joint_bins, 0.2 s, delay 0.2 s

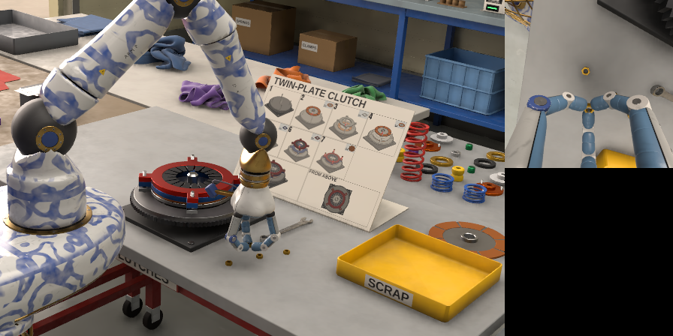R joints 25 39 -4 117 6 26 -27, 415 -191 43, -1 1 -100, 99 -11 -1, 8, tips 0 -12 132, 10 6 132, -11 5 132. Torso joints 594. Base. Camera -721 -1141 822, 71 60 -37, 66 -75 6

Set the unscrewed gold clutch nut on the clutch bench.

130 134 129 126 129 123 128 0 128 128 128 128 128 128 128 128 128 128 128 128 128
